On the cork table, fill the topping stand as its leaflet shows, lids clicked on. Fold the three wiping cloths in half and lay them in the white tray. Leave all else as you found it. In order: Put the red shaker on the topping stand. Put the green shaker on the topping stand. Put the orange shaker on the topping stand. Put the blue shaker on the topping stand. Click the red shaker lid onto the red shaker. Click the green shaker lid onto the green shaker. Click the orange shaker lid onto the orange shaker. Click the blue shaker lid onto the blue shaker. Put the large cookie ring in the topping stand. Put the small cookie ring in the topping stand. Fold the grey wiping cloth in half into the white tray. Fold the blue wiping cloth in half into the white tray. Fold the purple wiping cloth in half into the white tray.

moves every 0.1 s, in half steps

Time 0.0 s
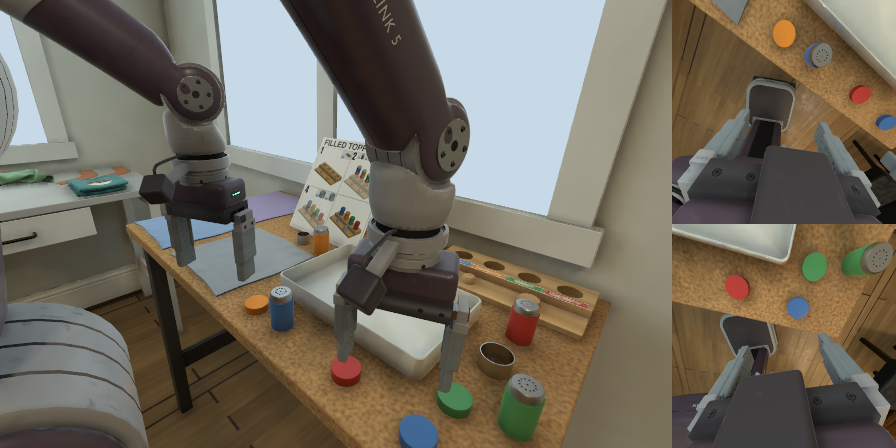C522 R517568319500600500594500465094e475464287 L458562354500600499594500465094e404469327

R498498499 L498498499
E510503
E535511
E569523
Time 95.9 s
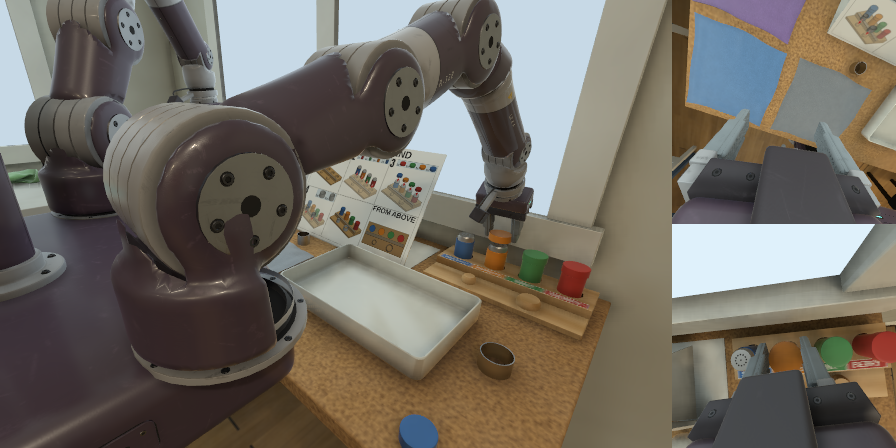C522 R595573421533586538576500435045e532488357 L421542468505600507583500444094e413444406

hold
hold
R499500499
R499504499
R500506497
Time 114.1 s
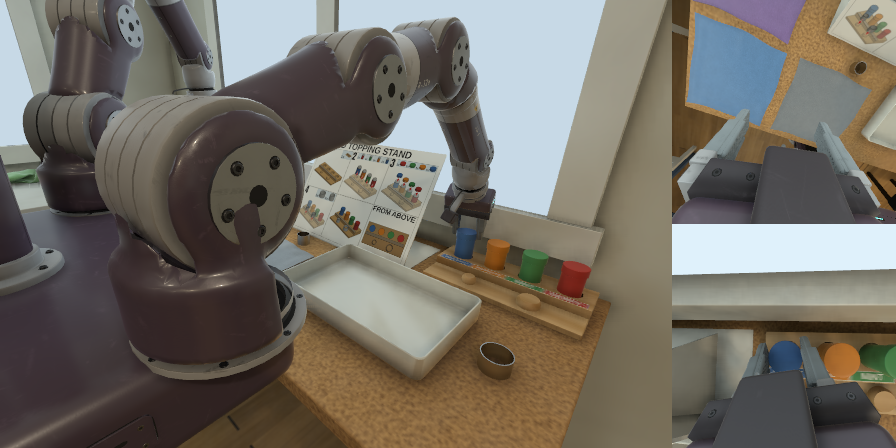C522 R581577434527587542583500445044e527492364 L421542468505600507583500444094e414443407

R500506497
R500506497
hold
hold
hold
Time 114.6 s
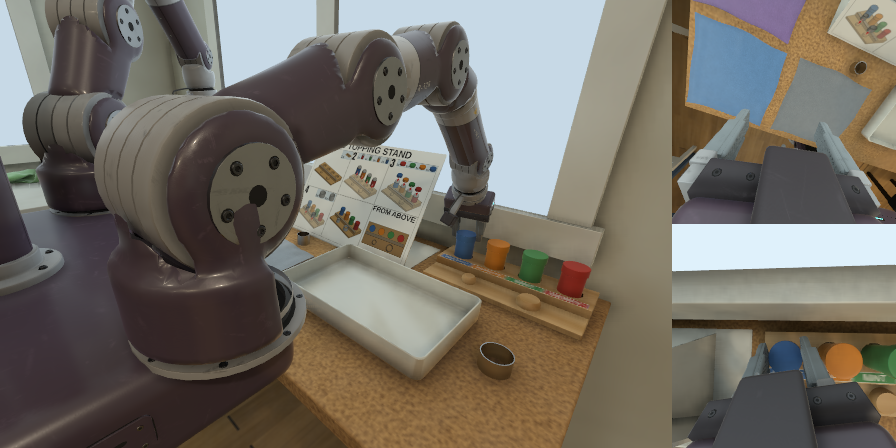C522 R581579434527587542583500445044e527493364 L421542468505600507583500444094e414443407

hold
R500500497500500500511
hold
hold
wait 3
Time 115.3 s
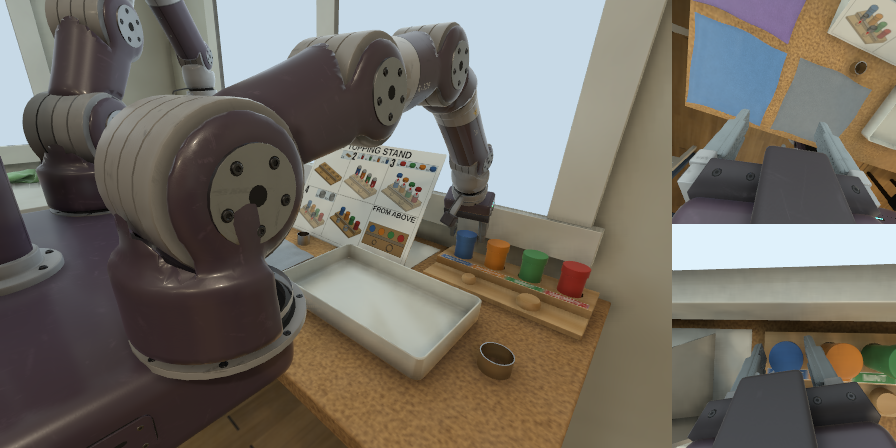C522 R581579434527587542583500445055e528493364 L421542468505600507583500444094e414443407

R489484483501500499503
R478470466
R467456446
R462456429
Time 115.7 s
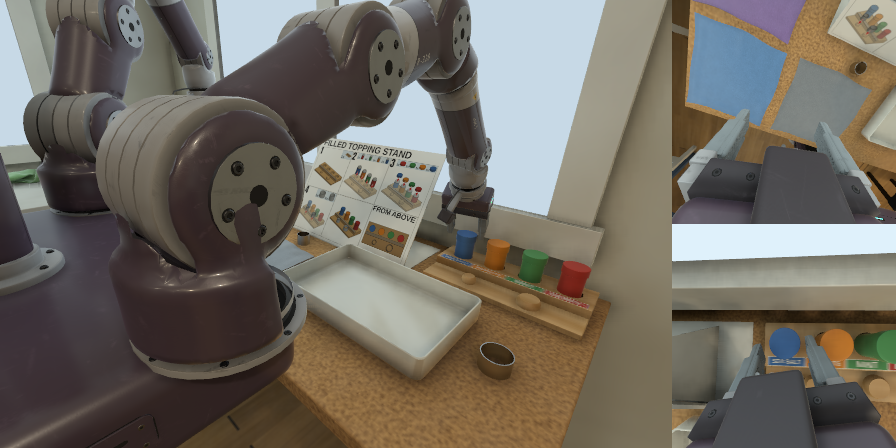C522 R577574428528586543583500445058e525483361 L421542468505600507583500444094e414443407

R465470414499504501500
R472490405499508501500
R478506402499510501500
R481514396497510500500
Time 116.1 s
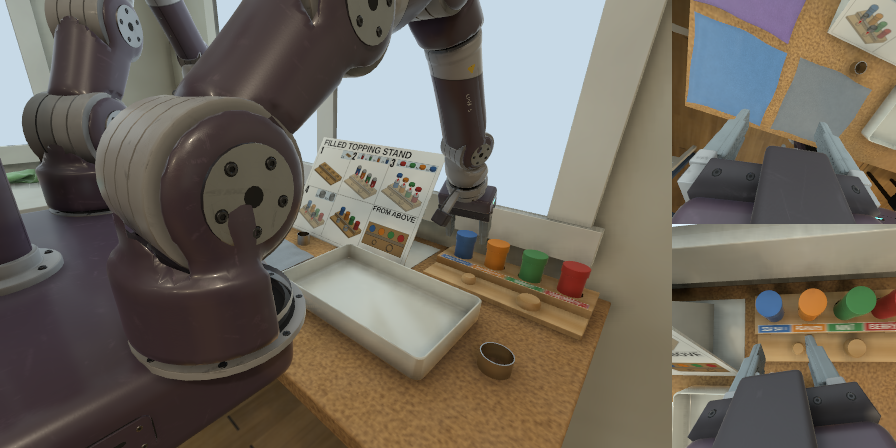C522 R571570411530586541581500441058e522470352 L421542468505600507583500444094e414443407

R481518394497510500500
R478518394499510501500
R478518396499510501500
R479518398499512501500
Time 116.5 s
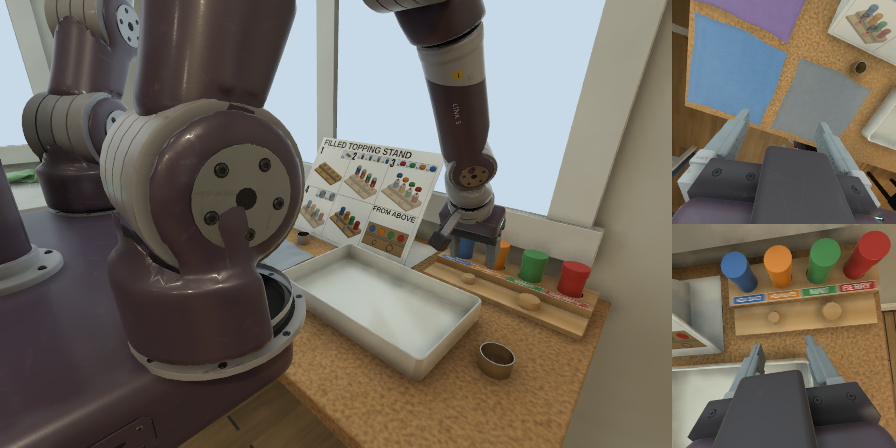C522 R567573390533586539576500436058e514472337 L421542468505600507583500444094e414443407

R479518398499512501500
R479518398499510501500
R479518398499510501500
R481518402499510501500e468506450
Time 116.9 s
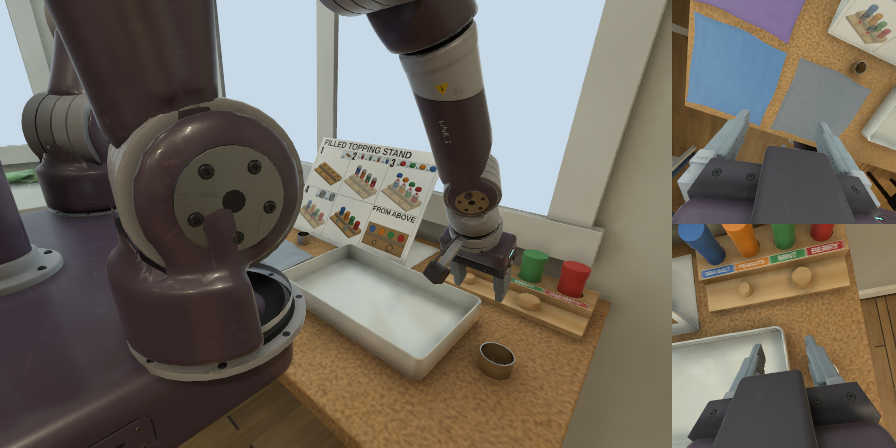C522 R563577370536586536571500430058e505475323 L421542468505600507583500444094e414444407

R482516415499510501500e484496466
R486512430499508501500e496488479
R487510438497508500500e506482486
R490510443497506500500e512482489
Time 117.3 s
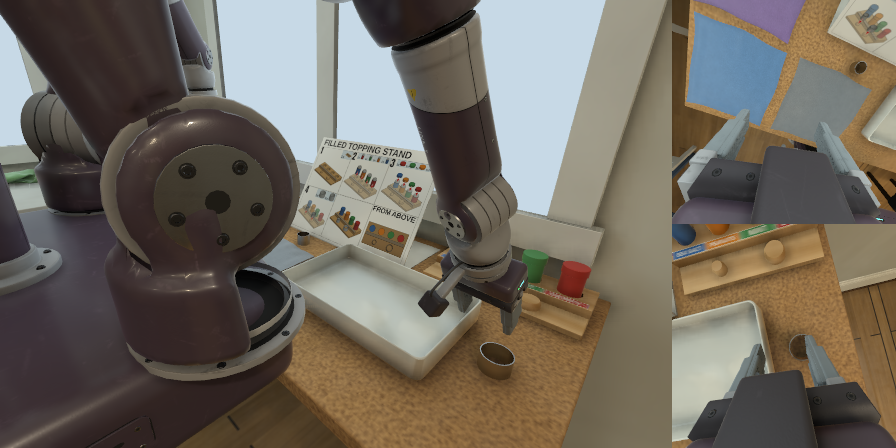C522 R560579355537586534567500426058e503473317 L421542468505600507583500444094e414444407

R490508449499506501500e513484490 Le501498501
R494504465500504500500e509492492
hold
hold
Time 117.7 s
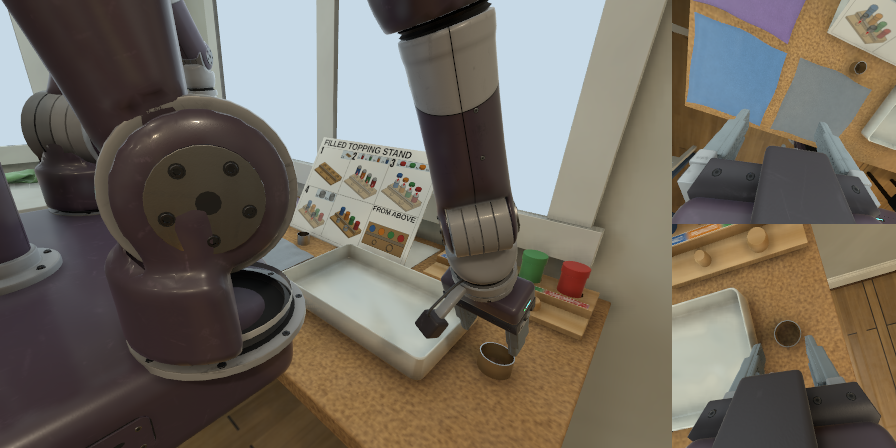C522 R559581348539586533565500424058e504471315 L421542468505600507583500444094e414443407

hold
R503508500500500500503
R506516503
R511526506e522522509
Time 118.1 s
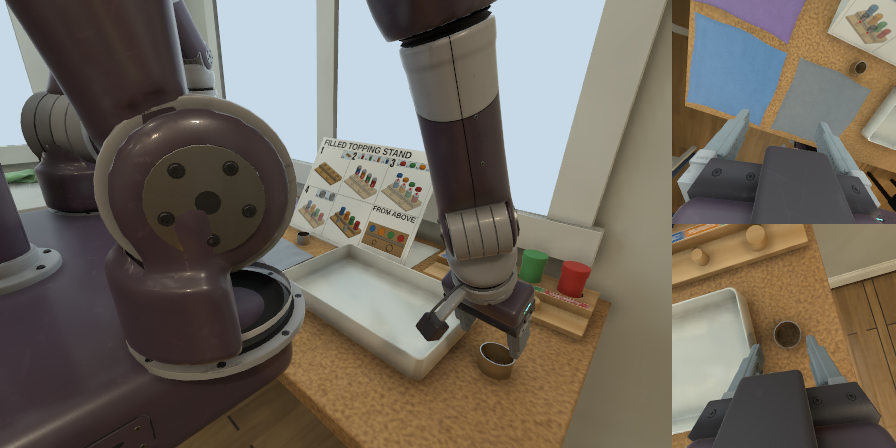C522 R560582348539586533565500424061e505473316 L421542468505600507583500444094e414443407

R515532507499500501500e531524515
R518534507e532524516
R515534507
R515534507
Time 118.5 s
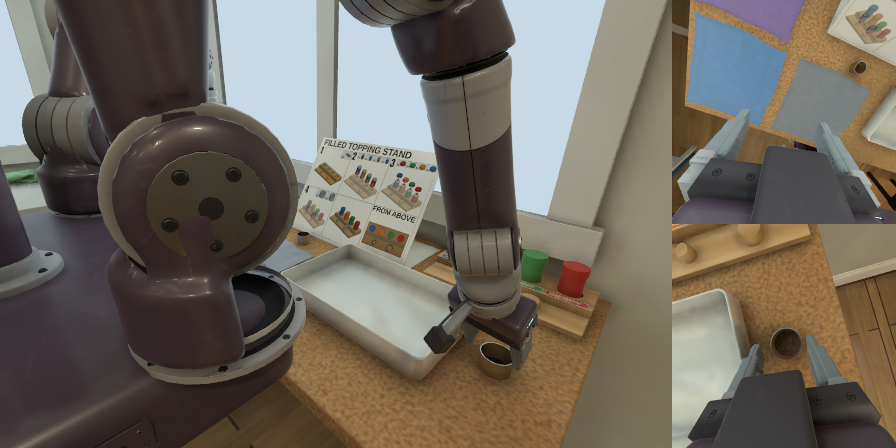C522 R563590350538587532565500424061e511478319 L421542468505600507583500444094e414444407

R515532507
R513526504
R508518503
hold
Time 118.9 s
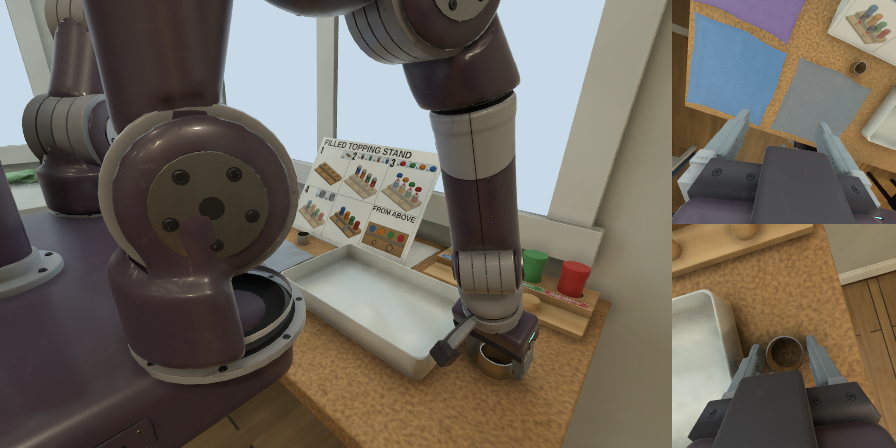C522 R566596352538587532565500424061e514484320 L421542468505600507583500444094e414444407

hold
hold
hold
R500500497500500500495
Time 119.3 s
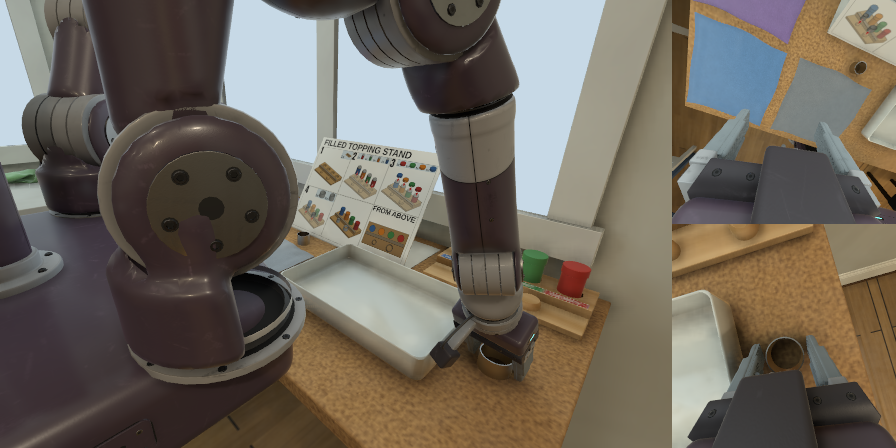C522 R566596352538587532565500424061e514485320 L421542468505600507583500444094e414444407

hold
R499498499500500500495
hold
R499498499500500500495
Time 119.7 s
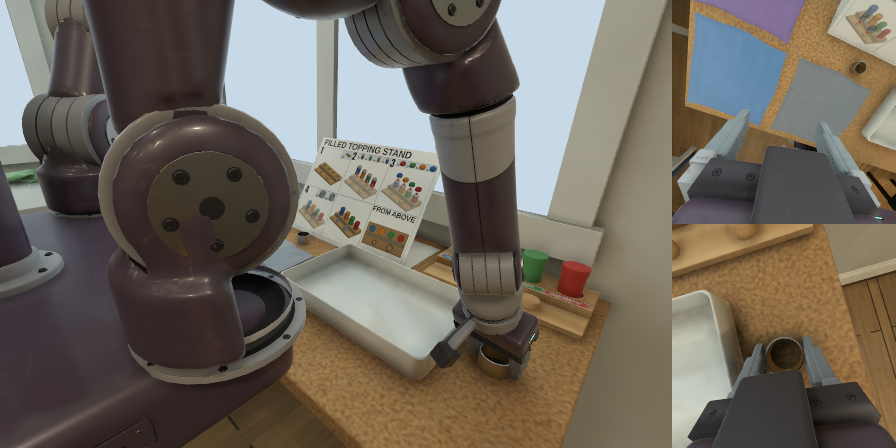C522 R566596352538587532565500424052e514485320 L421542468505600507583500444094e414444407

hold
R500500497500500500495
hold
R499500499
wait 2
R501482501
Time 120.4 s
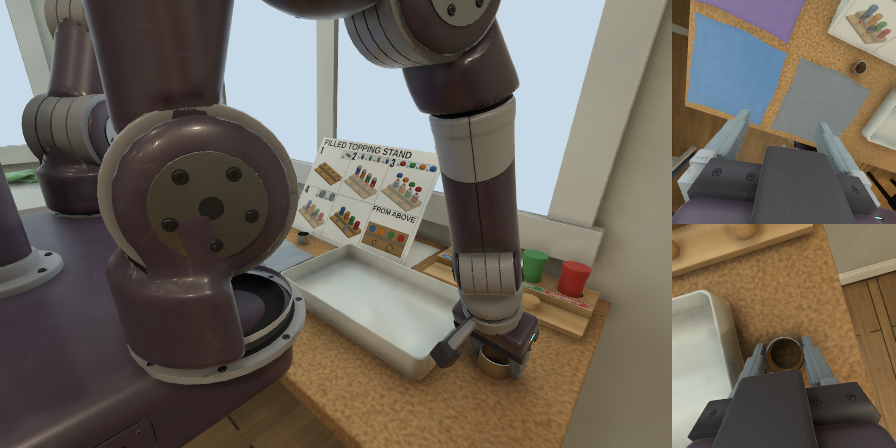C522 R566596352538587532565499424050e514485320 L421542468505600507583500444094e414444407

R506462503
R511440509503500500500
R517432517
R529446533
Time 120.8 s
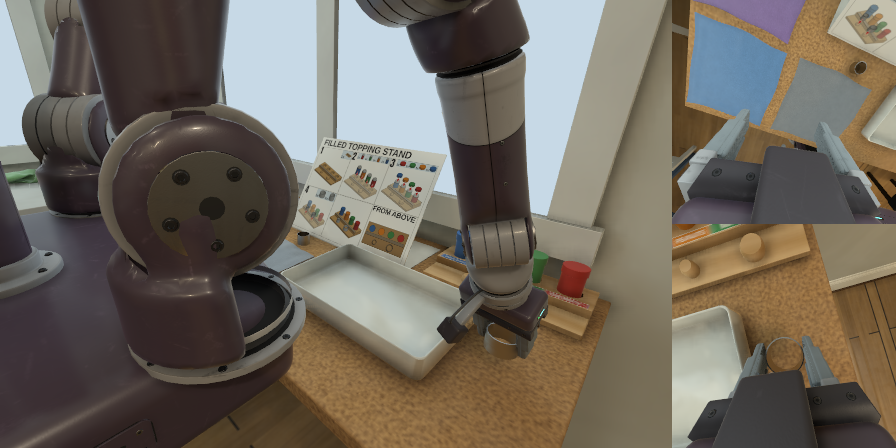C522 R568586354538587533565500424050e515476321 L421542468505600507583500444094e414444407

R543468550500500500500
R551484559500502500500
R553490560
R553492560501502499500
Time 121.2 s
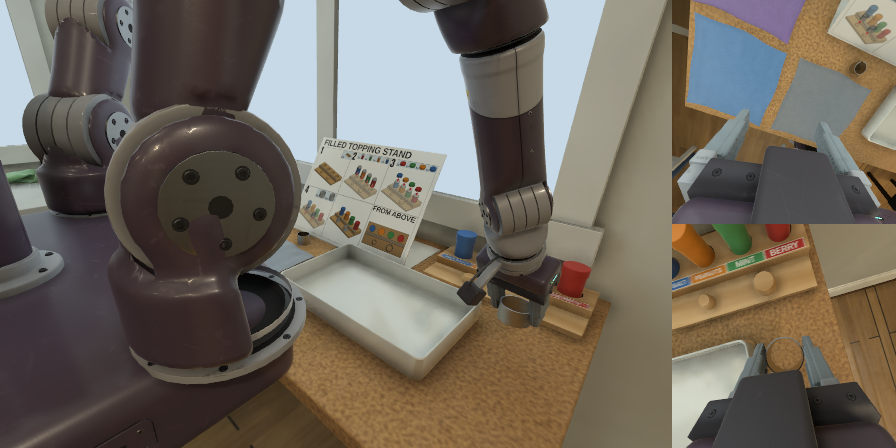C522 R578581365538587532564500423050e523473329 L422542468505600507583500444094e414444407

R553492560501502499500
R551492562501502499500
R551492559501502499500
R543494547
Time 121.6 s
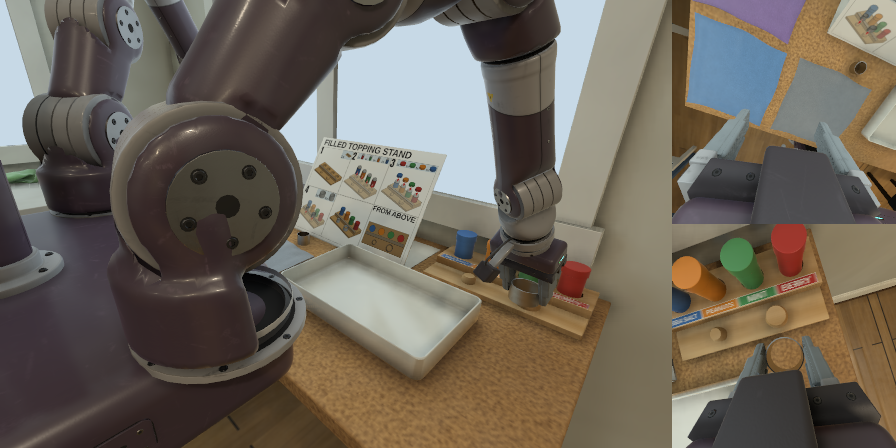C522 R588581378538587531563500422050e532474338 L421542468505600507583500444094e414444407

R532498533
R525498526
R522498526501502499500
R522500526501502499500
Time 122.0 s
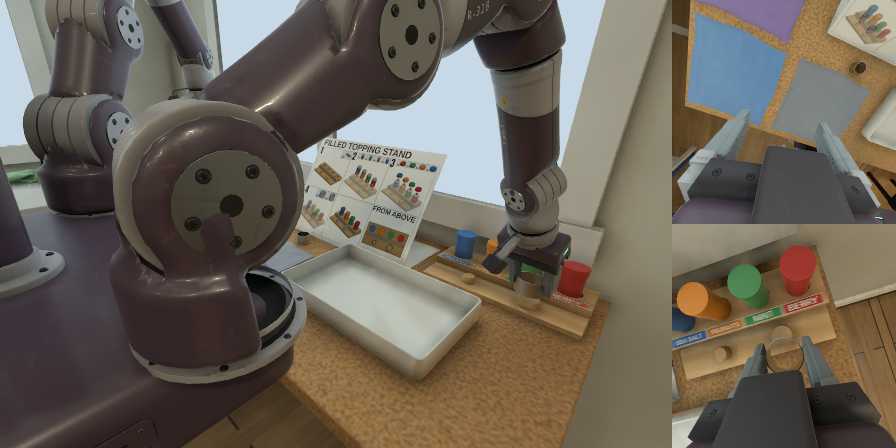C522 R594581384539587532563500422050e536476343 L421542468505600507583500444094e414444407

R524508524 Le503500503
R522508520
R513508510
hold
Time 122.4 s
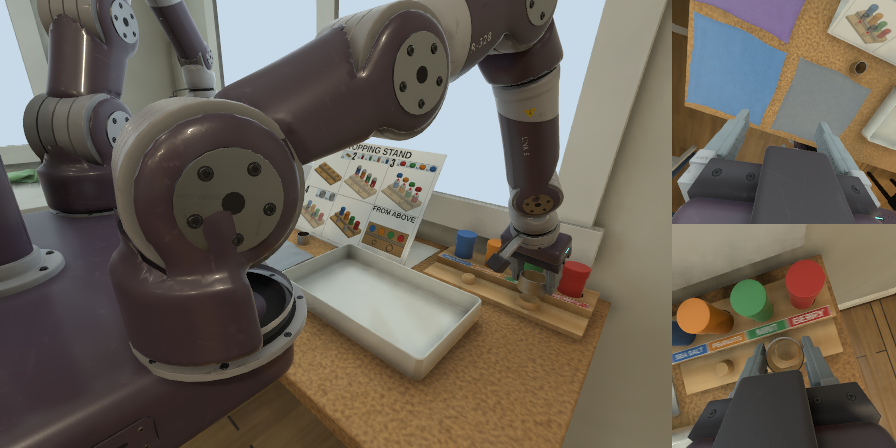C522 R597583388539587532562500422050e538480345 L422542468505600507583500444094e414444407

hold
hold
hold
R499504496
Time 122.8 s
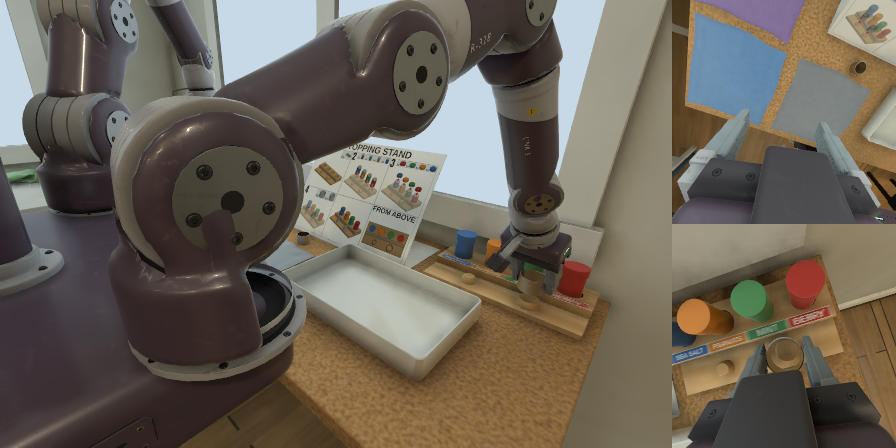C522 R597583388539586532562500422050e538480345 L421542468505600507583500444094e414444407

R499508496
R499514496
R497518497499500499500
R497520497
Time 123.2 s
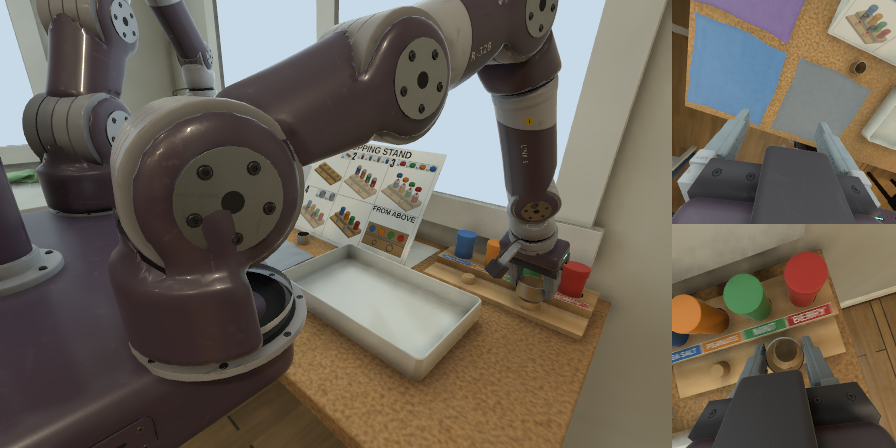C522 R597587388539587531562500422050e539482346 L421542468505600507583500444094e414444407

R497520497500500500500
R497516497
R497510497
R497506497
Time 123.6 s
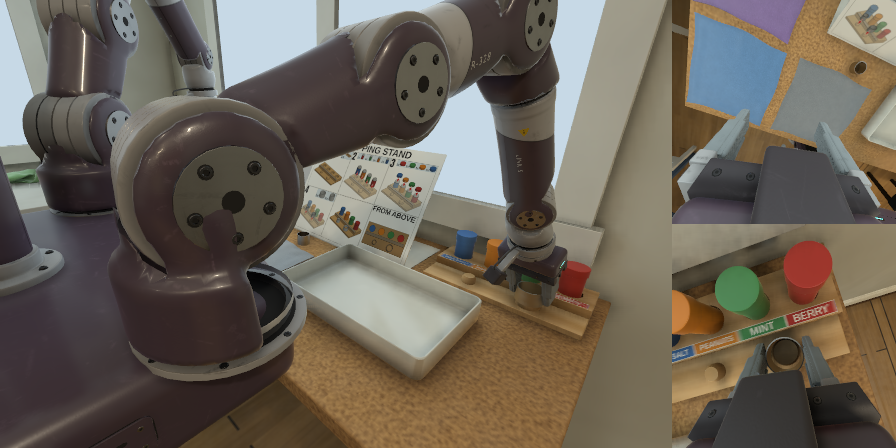C522 R598590388539587530562499422050e540485347 L421542468505600507583500444094e414444407

hold
hold
hold
R494506494
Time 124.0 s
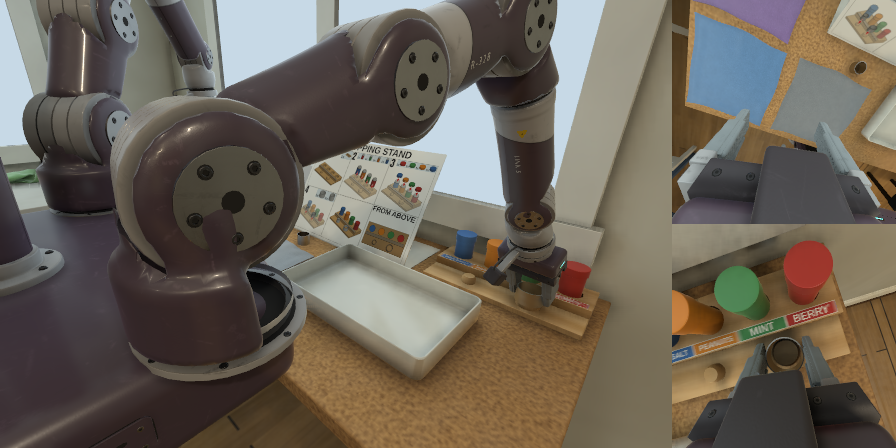C522 R598590388539587530562499422050e540485347 L421542468505600507583500444094e414444407

R494510494e494514494 Le503500503
R492512494503500500500e493518493 Le499500504
R490508493e494510494
hold
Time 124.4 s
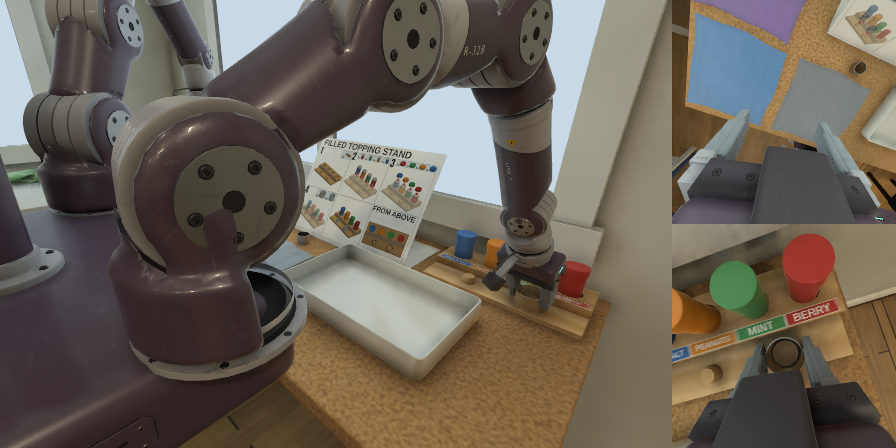C522 R598592388540586532562500422050e539488346 L421542468505600507583500444094e414443407

hold
hold
R492502494500500500511
hold
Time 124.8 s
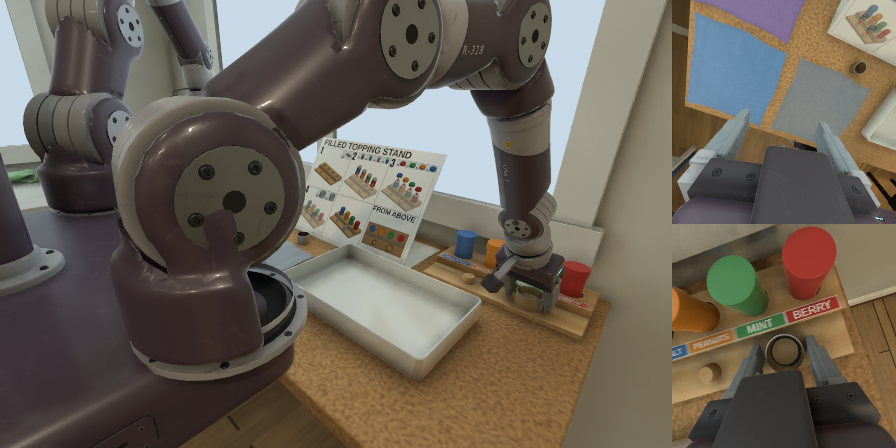C522 R597592388540586532562500422061e539488346 L421542468505600507583500444094e414443407

R496498496
hold
hold
hold
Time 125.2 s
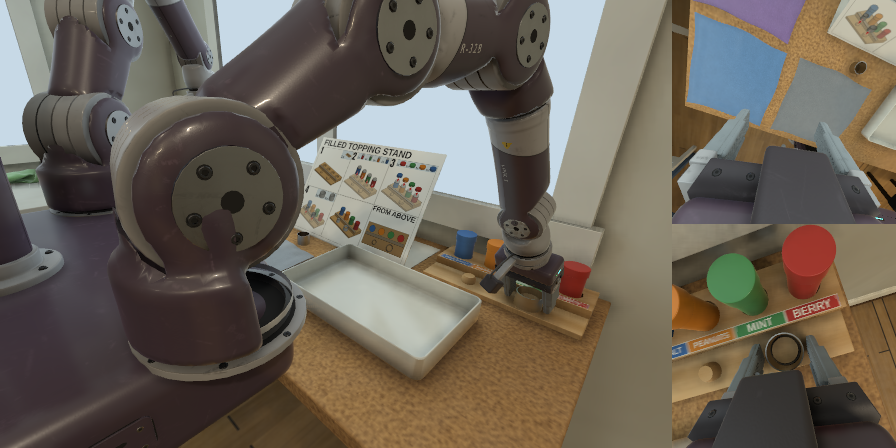C522 R597592388540586532562500422061e538488345 L421542468505600507583500444094e414444407

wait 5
Re501502501
Re501502499
R499498499e501502499
Re490512493 Le500500500
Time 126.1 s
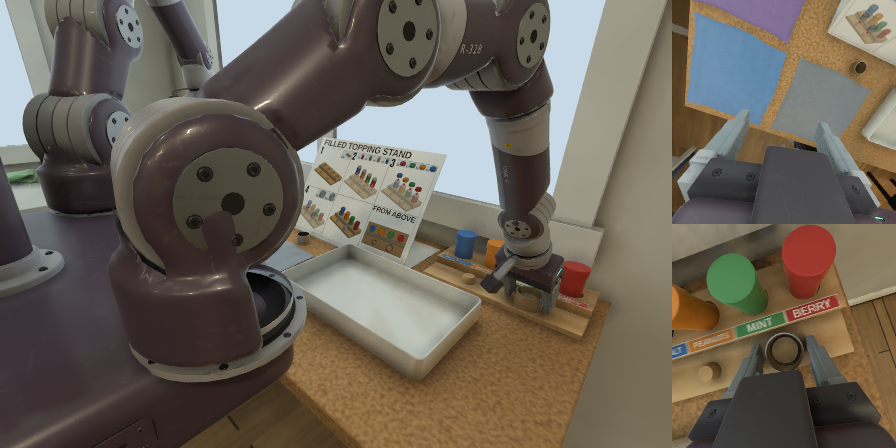C522 R597592388540586532562500422061e538488345 L421542468505600507583500444094e414444407

hold
R500498497500500500500e486518488 Le503500503
Re486518488 Le501500501
Re486518488 Le501500501
